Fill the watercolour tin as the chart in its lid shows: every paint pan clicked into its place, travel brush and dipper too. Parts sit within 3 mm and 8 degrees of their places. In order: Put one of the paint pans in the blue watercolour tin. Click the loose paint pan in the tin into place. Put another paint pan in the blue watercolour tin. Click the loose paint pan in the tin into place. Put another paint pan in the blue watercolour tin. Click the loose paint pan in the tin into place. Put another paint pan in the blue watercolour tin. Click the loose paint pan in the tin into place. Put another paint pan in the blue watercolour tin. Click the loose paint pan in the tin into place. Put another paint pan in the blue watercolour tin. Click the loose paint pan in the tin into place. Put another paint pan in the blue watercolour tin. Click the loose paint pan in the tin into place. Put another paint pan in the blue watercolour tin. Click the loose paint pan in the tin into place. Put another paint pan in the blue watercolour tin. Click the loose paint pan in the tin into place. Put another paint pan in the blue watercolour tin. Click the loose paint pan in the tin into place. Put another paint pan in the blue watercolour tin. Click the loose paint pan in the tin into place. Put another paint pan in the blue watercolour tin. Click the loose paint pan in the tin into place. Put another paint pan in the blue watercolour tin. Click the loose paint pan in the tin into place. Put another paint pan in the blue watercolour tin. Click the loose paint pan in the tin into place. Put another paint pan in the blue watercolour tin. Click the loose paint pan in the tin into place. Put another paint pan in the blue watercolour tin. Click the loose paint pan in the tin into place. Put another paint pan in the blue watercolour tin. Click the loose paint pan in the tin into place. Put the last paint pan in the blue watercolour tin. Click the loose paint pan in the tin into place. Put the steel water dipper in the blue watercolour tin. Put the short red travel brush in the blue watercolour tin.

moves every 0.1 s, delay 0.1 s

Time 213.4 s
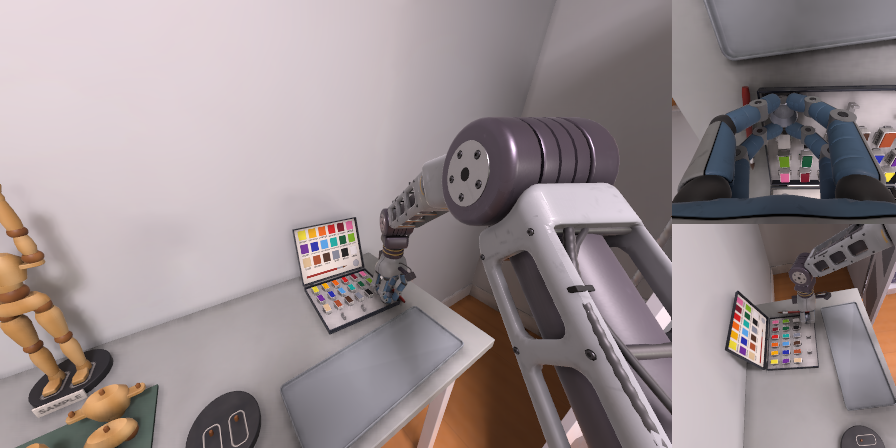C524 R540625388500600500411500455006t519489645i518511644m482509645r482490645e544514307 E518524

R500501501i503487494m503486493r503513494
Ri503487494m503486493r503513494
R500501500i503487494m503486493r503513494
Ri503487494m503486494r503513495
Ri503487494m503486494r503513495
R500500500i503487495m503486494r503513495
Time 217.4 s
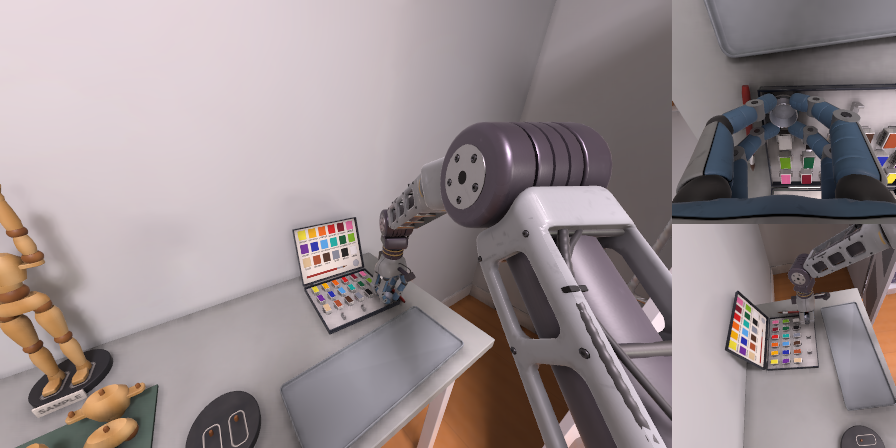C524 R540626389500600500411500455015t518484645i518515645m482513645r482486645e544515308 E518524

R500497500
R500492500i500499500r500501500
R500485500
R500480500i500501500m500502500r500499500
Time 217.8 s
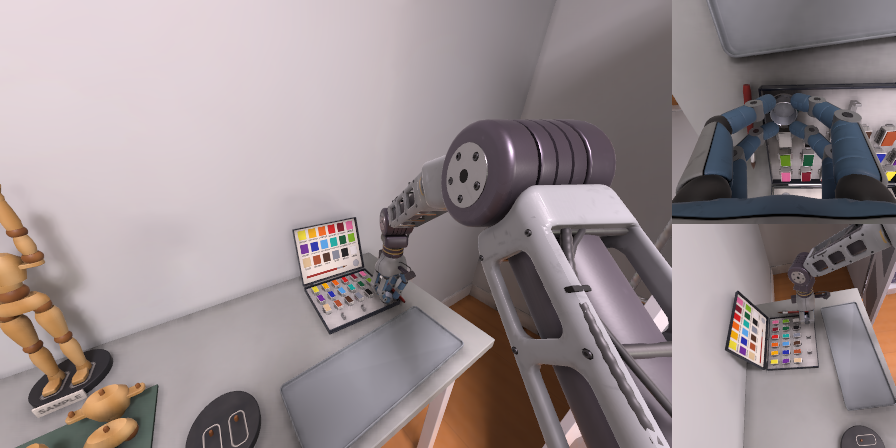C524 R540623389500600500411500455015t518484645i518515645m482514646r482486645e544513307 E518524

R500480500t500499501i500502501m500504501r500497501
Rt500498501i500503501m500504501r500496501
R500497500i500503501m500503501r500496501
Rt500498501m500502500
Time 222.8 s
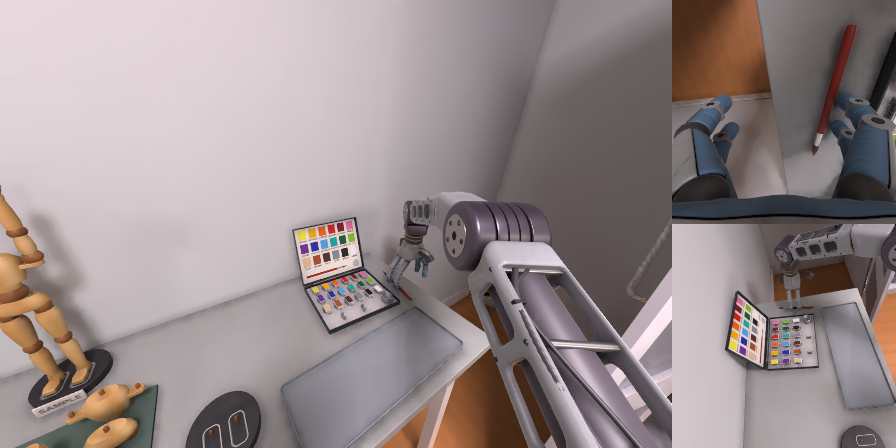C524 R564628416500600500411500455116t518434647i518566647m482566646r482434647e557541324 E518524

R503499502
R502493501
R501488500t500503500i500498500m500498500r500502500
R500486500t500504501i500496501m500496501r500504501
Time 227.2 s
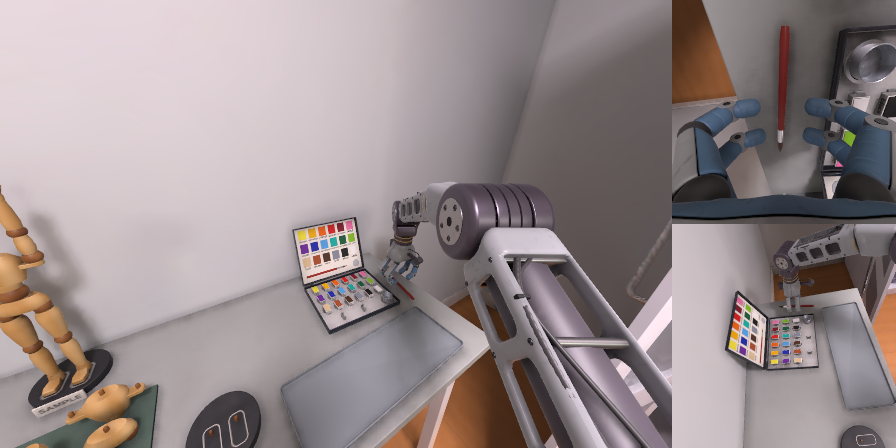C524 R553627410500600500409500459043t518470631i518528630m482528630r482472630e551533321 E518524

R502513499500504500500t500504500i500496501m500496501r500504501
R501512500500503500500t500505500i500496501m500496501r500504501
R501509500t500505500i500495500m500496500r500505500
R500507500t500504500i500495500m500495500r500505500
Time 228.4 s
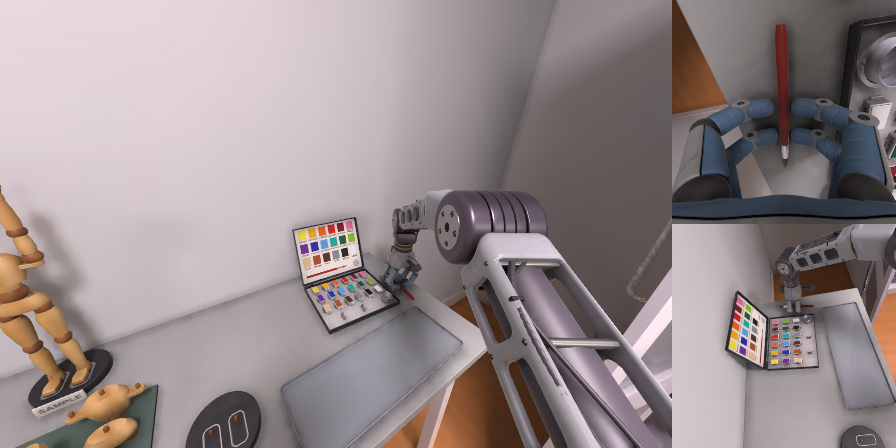C524 R554633410500600500407500464014t518484631i518514631m482514630r482486630e552536322 E518524

Rt500504500i500495500m500495500r500505500
Rt500504500i500495500m500495500r500505500
Rt500504500i500498500m500501500r500500499
Rt500500498i500498498m500498498r500503498
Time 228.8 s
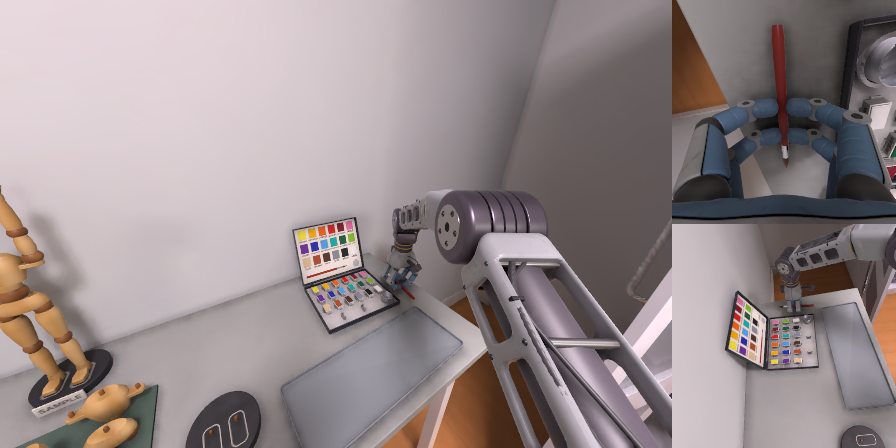C524 R554633410500600500407500464006t518488631i518510631m482510631r482489632e552536322 E518524

Rt500502497i500495496m500494496r500506496
Rt500504497i500491495m500490495r500509496
Rr500509496
Rr500509495
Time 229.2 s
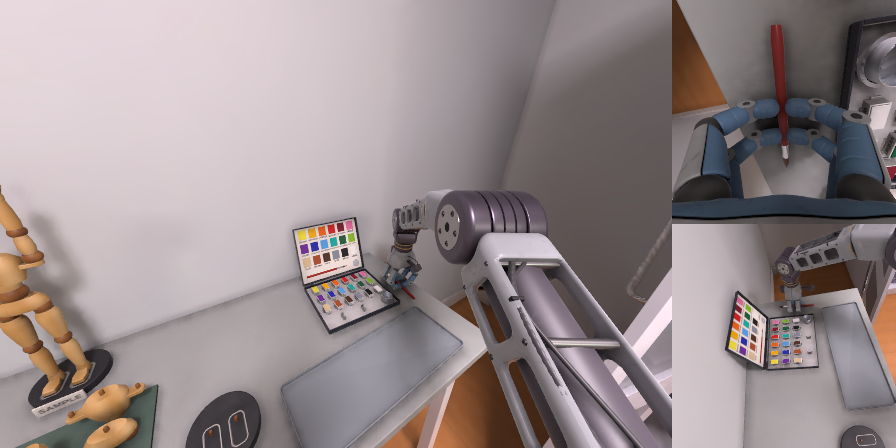C524 R554633410500600500407500464005t518488630i518509630m482510631r482489631e552536322 E518524

hold
hold
R500497500
R500493500
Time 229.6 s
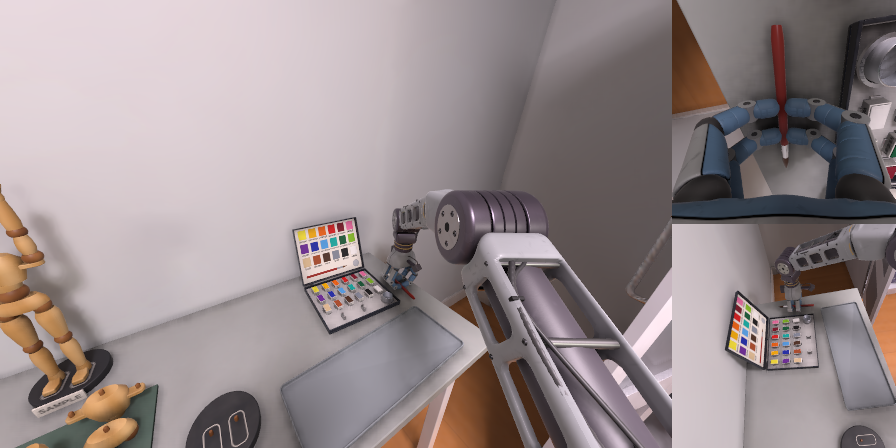C524 R554633410500600499407500464005t518488630i518509631m482510631r482489631e552536322 E518524

R500488500
R500486500
R499483500
R497483498500502500500
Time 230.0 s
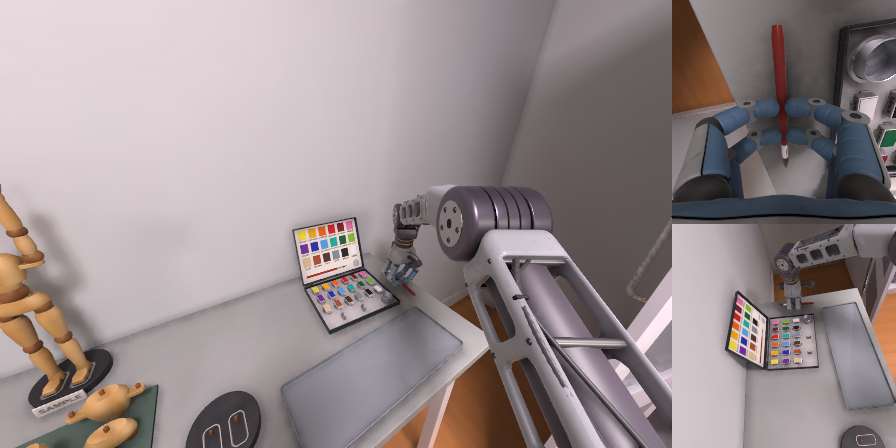C524 R554627410500600500407500464005t518488630i518509631m482510631r482489631e552533321 E518524

R487485489500509500500
R476488480500518500500
R465493471500529500500
R460499467500536500500
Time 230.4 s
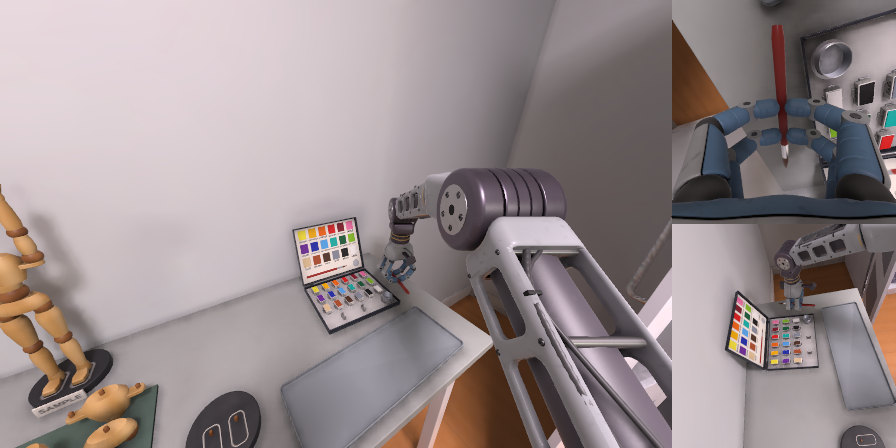C524 R543622401500600500400500494005t518488630i518509631m482510631r482489631e547524315 E518524

R457501464500540500500
R457502463500541501500
R456501463500542501500
R457502464500542501500
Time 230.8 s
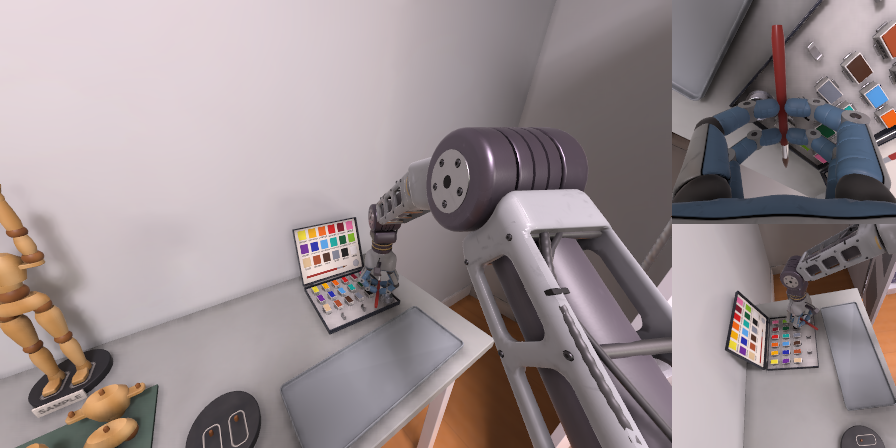C524 R528623388500600500409500542005t518488630i518509631m482510631r482489631e539513306 E518524

R461501468500541501500
R468501473500540501500
R477500481499534501500
R485501487499526500500
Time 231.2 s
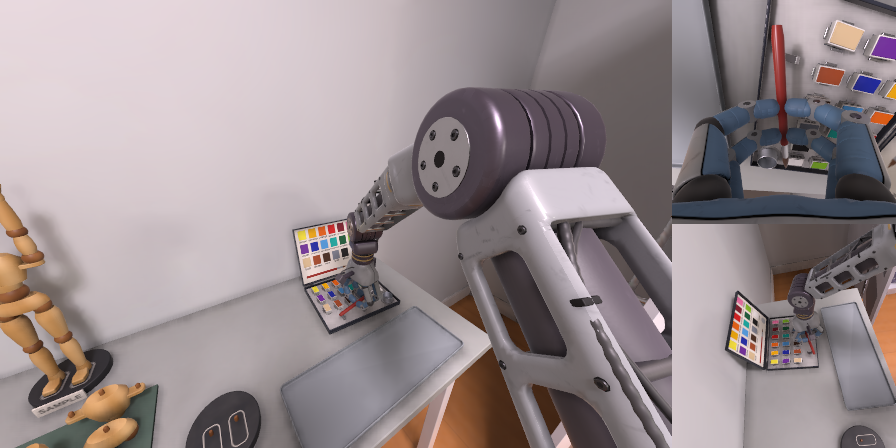C524 R515623377500600500444500583005t518488630i518509631m482510631r482489631e532508300 E518524

R493500493500515500500
R497500497
hold
hold
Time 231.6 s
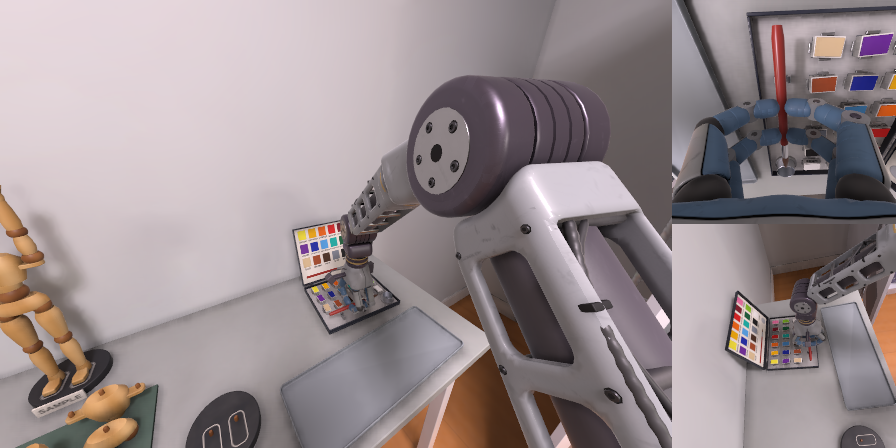C524 R513623375500600500456500590005t518488630i518509631m482510631r482489631e531507299 E518524

hold
R500508501
R500515502500501500500
R501517501
R501512500500501500500
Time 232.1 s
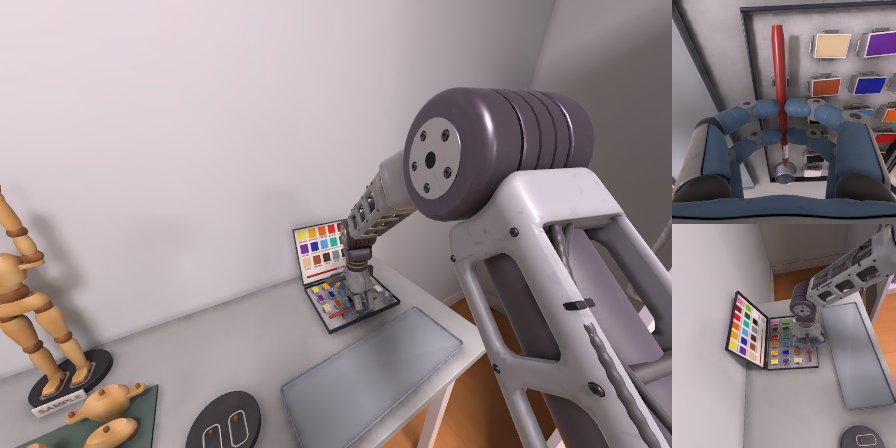C524 R513628375500600500456500590005t518488630i518509631m482510631r482489631e531509301 E518524

R500508500
R500505500
R500503500
hold
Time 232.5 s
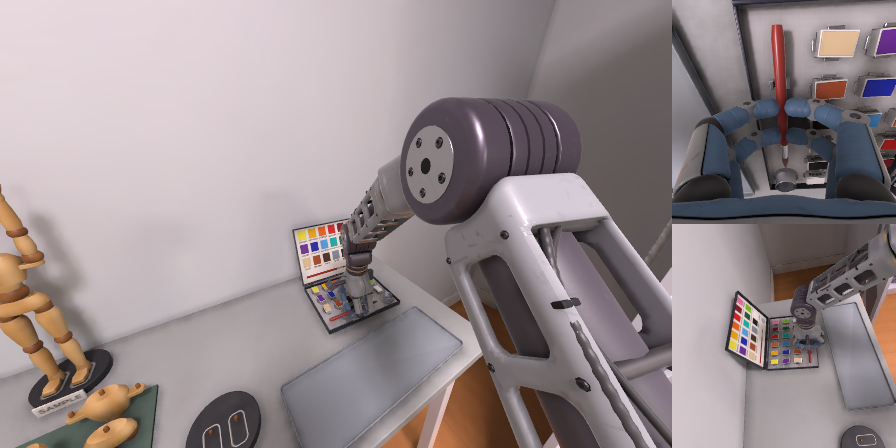C524 R513630376500600500457500590004t518488630i518509630m482509630r482489631e531510302 E518524

hold
R500500500
hold
hold
hold
R500500500
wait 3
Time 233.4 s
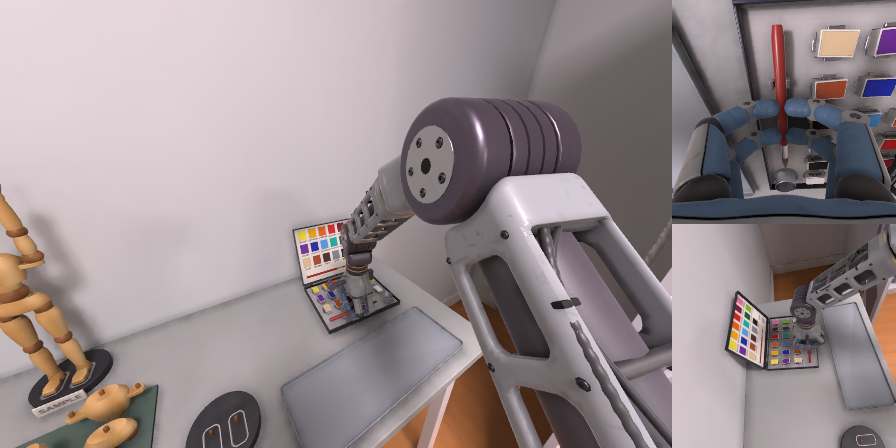C524 R513630375500600500457500590005t518488630i518509630m482509630r482489631e531510302 E518524

Rt500502499i500494497m500494497r500507496
Rt500501500i500498499m500498499r500502499
Rt500499500i500501500m500501500r500499500
hold
Rt500499500i500501500m500501500r500499500
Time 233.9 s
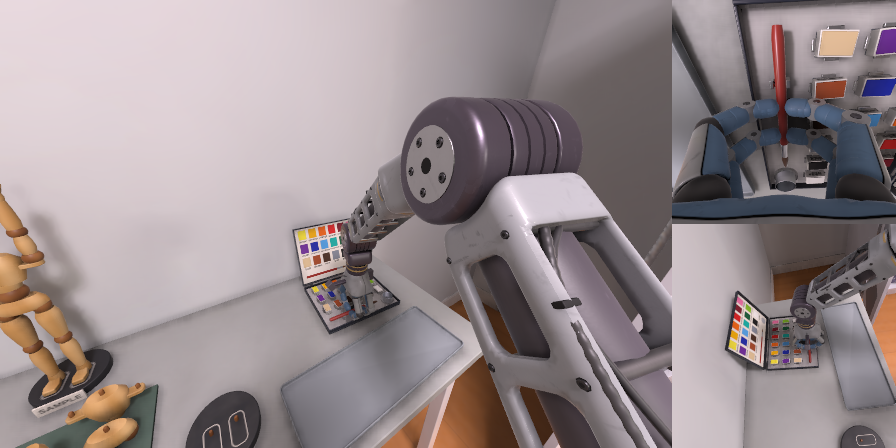C524 R513630376500600500457500590007t518487630i518510630m482510631r482488631e531510302 E518524

Rt500498500i500501500m500501500r500499500
Rt500496500i500504500m500504500r500496500
Rt500495500i500505500m500505500r500495500
Rt500497500i500505500m500505500
Rt500499500i500504500r500498500
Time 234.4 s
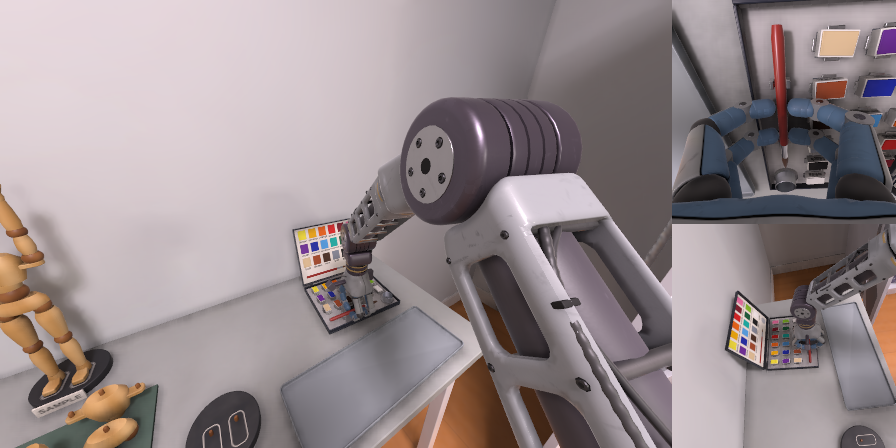C524 R513630375500600500457500590015t518483630i518513630m482514631r482484631e531510302 E518524

R500499500t500501500
R500497500
R500493500t500499500i500502500m500502500r500499499
R500488500t500495500i500505500m500505500r500495499
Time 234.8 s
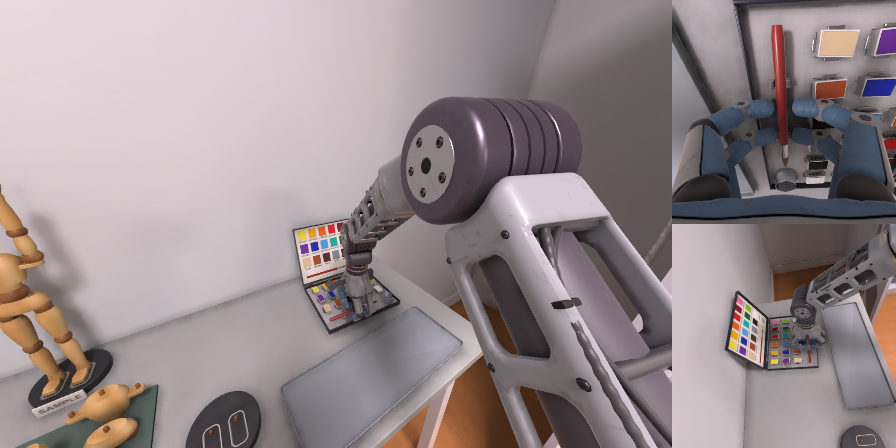C524 R513629375500600500457500590017t518483630i518516631m482516631r482483631e531510301 E518524

R500481500t500492500i500508500m500508500r500492500
R499470502t500490501i500511500m500511500r500490500
R498460505t500489501i500512500m500512500r500489500
R497454509t500489505i500512505m500512505r500488505
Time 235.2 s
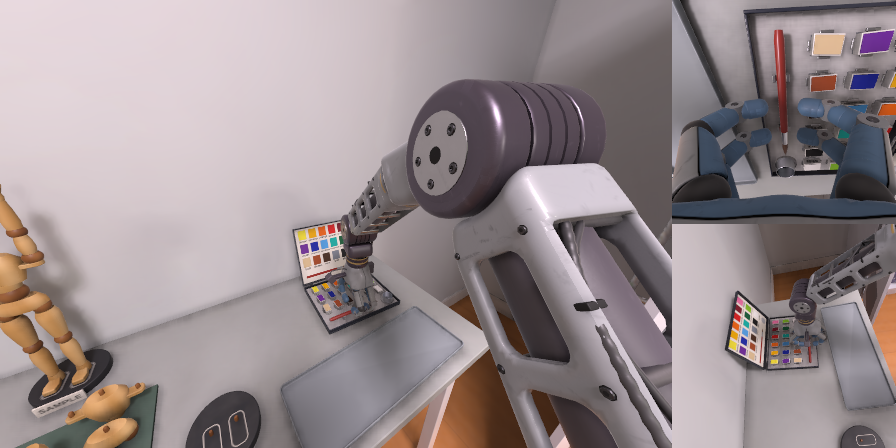C524 R513619376500600500457500590036t518474631i518525631m482525631r482475631e532506297 E518524

R496451513t500489509i500512509m500512509r500488509
R495453514t500489512i500512513m500512513r500488513
R495459513t500489511i500511511m500511511r500489511
R496469510t500489507i500510507m500510507r500489507
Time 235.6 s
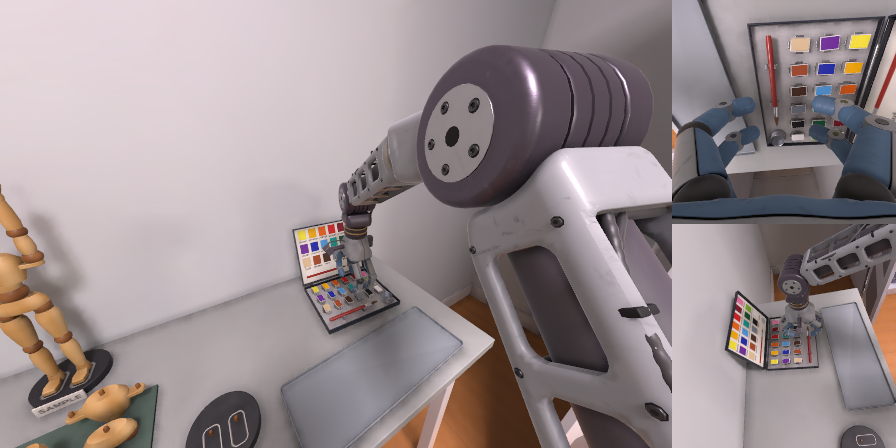C524 R511601381500600500457500590066t518459642i518541642m482541642r482459642e532504295 E518524

R498479507t500489503i500510503m500510503r500490503
R499489504
hold
hold
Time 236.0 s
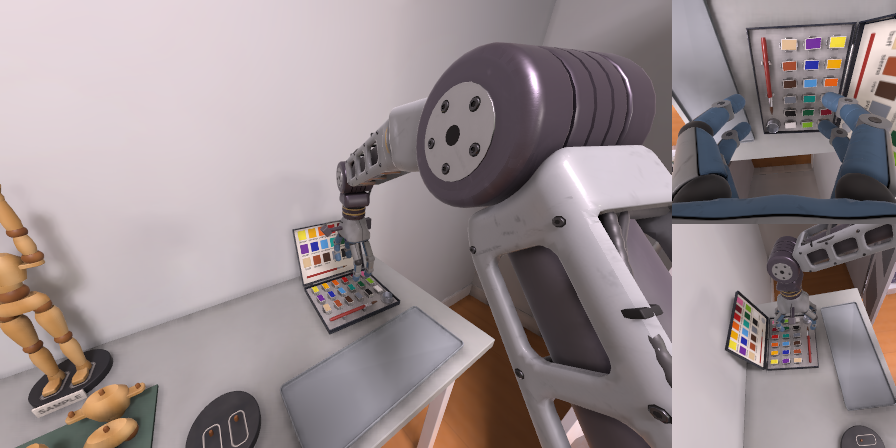C524 R510593383500600500457500590090t518447647i518552647m482553647r482448646e532504295 E518524

hold
hold
hold
hold
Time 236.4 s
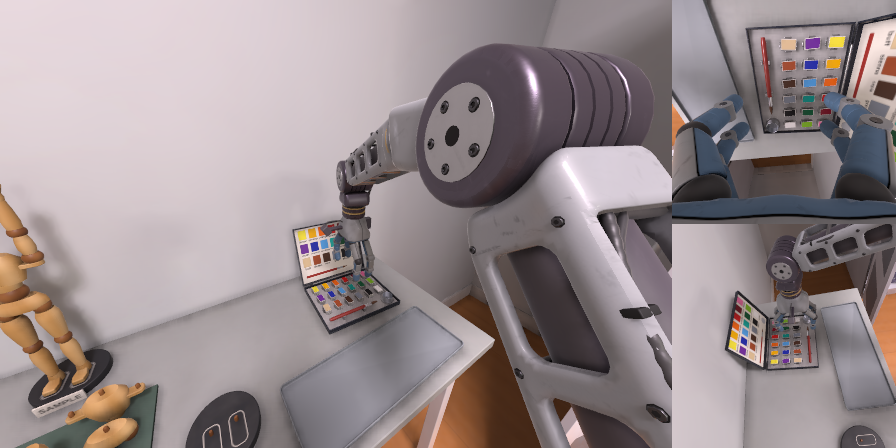C524 R510593383500600500457500590090t518447647i518553646m482553647r482447646e532504295 E518524

hold
hold
hold
hold
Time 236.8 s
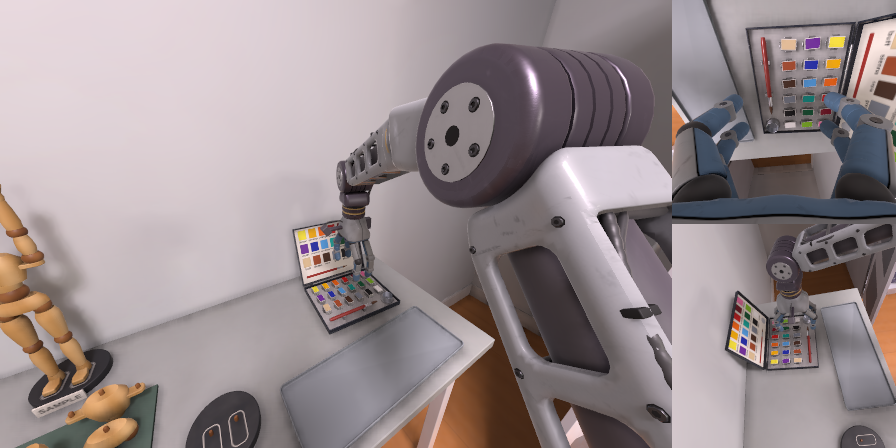C524 R510593383500600500457500590090t518447647i518553646m482553647r482447646e532504295 E518524

done
